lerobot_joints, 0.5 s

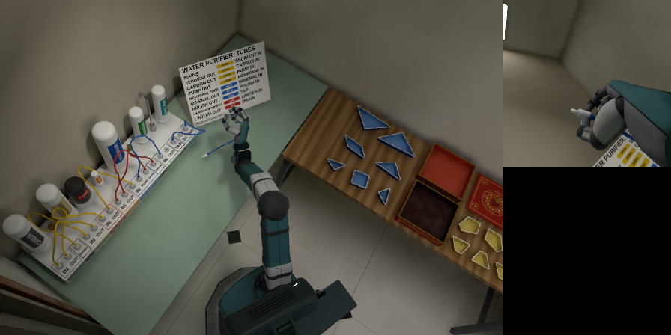R joints 18 29 110 -86 74, 678 -166 350, 88 32 36, 8 -84 54, 3, tips 17 34 106, 19 58 108, 6 45 63. Torso joints 480. Base. Camera -12 351 1580, 32 -33 -89, -56 -82 11
{"j1.pos": 18.3, "j2.pos": 28.5, "j3.pos": 109.8, "j4.pos": -86.5, "j5.pos": 74.1, "grip.pos": 3, "thumb_x.pos": 16.7, "thumb_y.pos": 34.2, "thumb_z.pos": 105.9, "index_x.pos": 19.1, "index_y.pos": 58.0, "index_z.pos": 108.3, "middle_x.pos": 6.1, "middle_y.pos": 45.5, "middle_z.pos": 62.8, "t1.pos": 480.0, "forward.pos": 0.0, "left.pos": 0.0, "turn_left.pos": 0.0}

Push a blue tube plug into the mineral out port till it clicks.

{"j1.pos": 17.9, "j2.pos": 15.9, "j3.pos": 108.2, "j4.pos": -76.9, "j5.pos": 72.5, "grip.pos": 0, "thumb_x.pos": 17.7, "thumb_y.pos": 42.2, "thumb_z.pos": 101.9, "index_x.pos": 20.3, "index_y.pos": 49.8, "index_z.pos": 103.5, "middle_x.pos": 6.1, "middle_y.pos": 45.5, "middle_z.pos": 62.9, "t1.pos": 480.0, "forward.pos": -0.1, "left.pos": 0.0, "turn_left.pos": 0.0}
